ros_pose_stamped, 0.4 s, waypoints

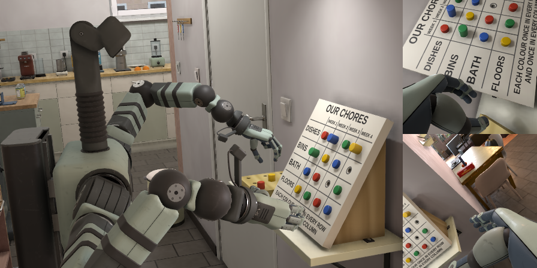R 413 -328 223, 33 93 -18, 82 -38 -43, 81, tips 13 -10 103, 18 89 104, 3 90 105, -11 90 102. L 542 273 138, 26 10 -96, -89 41 -20, 34, tips 13 -16 104, 20 -62 106, 5 -63 105, -8 -33 56. Base. Camera 167 -1297 585, 11 97 -22, 99 -12 -6
right_pose: {position: {x: 0.4127, y: -0.3281, z: 0.2230}, orientation: {x: -0.710, y: -0.292, z: -0.428, w: 0.476}}
right_gripper: {position: 0.0806}
right_thumb: {thumb_x: 0.0125, thumb_y: -0.0103, thumb_z: 0.1033}
right_index: {index_x: 0.0178, index_y: 0.0890, index_z: 0.1043}
right_middle: {middle_x: 0.0033, middle_y: 0.0896, middle_z: 0.1053}
right_ring: {ring_x: -0.0106, ring_y: 0.0899, ring_z: 0.1022}
left_pose: {position: {x: 0.5421, y: 0.2733, z: 0.1381}, orientation: {x: -0.540, y: 0.830, z: -0.032, w: 0.138}}
left_gripper: {position: 0.0339}
left_thumb: {thumb_x: 0.0129, thumb_y: -0.0160, thumb_z: 0.1041}
left_index: {index_x: 0.0198, index_y: -0.0624, index_z: 0.1055}
left_middle: {middle_x: 0.0049, middle_y: -0.0625, middle_z: 0.1050}
left_ring: {ring_x: -0.0082, ring_y: -0.0335, ring_z: 0.0556}
base: {forward: 0.0000, left: 0.0000, turn_left: 0.000}

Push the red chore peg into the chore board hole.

right_pose: {position: {x: 0.4130, y: -0.3275, z: 0.2230}, orientation: {x: -0.710, y: -0.292, z: -0.428, w: 0.476}}
left_pose: {position: {x: 0.5308, y: 0.3332, z: 0.0742}, orientation: {x: -0.609, y: 0.793, z: -0.003, w: 0.003}}
left_gripper: {position: 0.0340}
left_thumb: {thumb_x: 0.0127, thumb_y: -0.0159, thumb_z: 0.1041}
left_index: {index_x: 0.0197, index_y: -0.0629, index_z: 0.1055}
left_middle: {middle_x: 0.0048, middle_y: -0.0626, middle_z: 0.1050}
left_ring: {ring_x: -0.0082, ring_y: -0.0335, ring_z: 0.0553}
